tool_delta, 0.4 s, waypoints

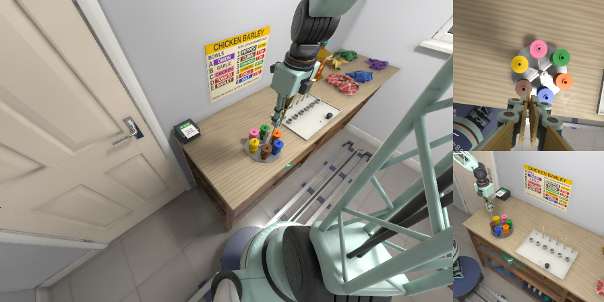R 219 457 481, 1 100 2, 78 -2 62, 4. Base. Camera 736, 0 81 58, 100 0 0

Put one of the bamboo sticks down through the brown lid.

R495489506502499500496 B500500500
